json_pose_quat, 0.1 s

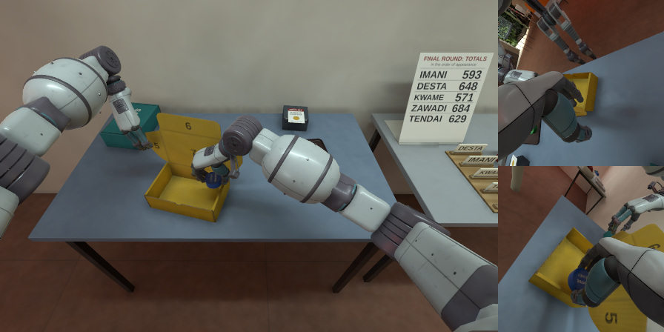R 665 14 129, 15 -8 -99, 40 92 -1, 50, tips 21 22 153, 30 93 155, 5 91 155. L 848 250 196, 28 -13 -95, 92 31 23, 64, tips 21 -16 153, 30 -101 155, 6 -100 155. Base. Head -10 47. Camera 130 -14 750, 67 -12 -73, -17 -98 0
{"right": {"position": [0.665, 0.014, 0.129], "rotation": [0.081, 0.204, 0.975, -0.024], "gripper": 0.050, "thumb": [0.021, 0.022, 0.153], "index": [0.030, 0.093, 0.155], "middle": [0.005, 0.091, 0.155]}, "left": {"position": [0.848, 0.250, 0.196], "rotation": [0.155, 0.584, 0.796, 0.031], "gripper": 0.064, "thumb": [0.021, -0.016, 0.153], "index": [0.030, -0.101, 0.155], "middle": [0.006, -0.100, 0.155]}, "base": [0.000, 0.000, 0.000], "head": [-0.175, 0.821]}

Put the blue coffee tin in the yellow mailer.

{"right": {"position": [0.699, 0.054, 0.128], "rotation": [0.086, 0.208, 0.974, -0.023], "gripper": 0.036, "thumb": [0.023, 0.033, 0.152], "index": [0.030, 0.086, 0.153], "middle": [0.006, 0.086, 0.154]}, "left": {"position": [0.848, 0.250, 0.195], "rotation": [0.154, 0.584, 0.796, 0.031]}}
